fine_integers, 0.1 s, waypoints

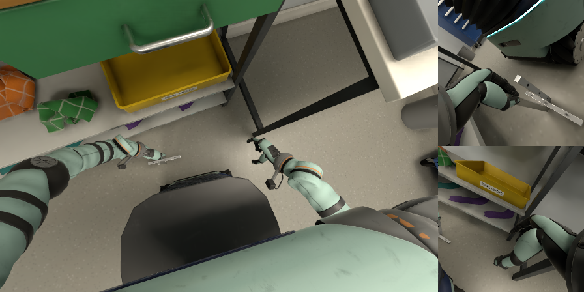R 296 -218 422, 0 34 -94, 100 1 0, 40, tips 12 3 104, 12 76 105, 5 37 62. L 371 152 166, 0 0 -100, 38 92 0, 1, tips 13 -33 103, 17 -43 104, 3 -51 106. Base. Head -15 55. Camera 308 -19 1010, 5 -15 -99, -22 -97 13
29633,-21795,42242,-20259,-20367,-3589,4019,1240,333,10422,1235,7551,10519,543,3672,6210,37052,15231,16633,6159,30806,-6,107,1312,-3347,10342,1729,-4345,10439,302,-5083,10570,0,0,0,-2634,9596

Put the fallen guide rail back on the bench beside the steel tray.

29578,-21786,42310,-20260,-20349,-3533,4019,1234,332,10422,1239,7572,10518,539,3688,6124,37139,15339,16991,6491,30749,-5,0,1218,-4314,9963,1720,-4274,10413,374,-4119,10067,1,-95,-3,-2480,9596
